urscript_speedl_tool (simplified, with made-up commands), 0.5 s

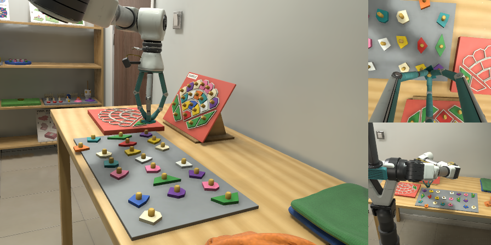R -96 260 991, -1 100 0, -2 0 100, 8, tips 0 -11 199, 8 4 199, -9 5 199. Base. Camera 1125, 2 26 96, 100 -6 0

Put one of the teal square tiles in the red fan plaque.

speedl(in_tool([0.028, 0.062, 0.000, 0.00, -0.01, -0.72]), a=5)
rq_move(255)
set_thumb([0.000, 0.000, 0.000])
set_index([0.000, 0.000, 0.000])
set_middle([0.000, 0.000, 0.000])
set_base([0.000, 0.000, 0.000])
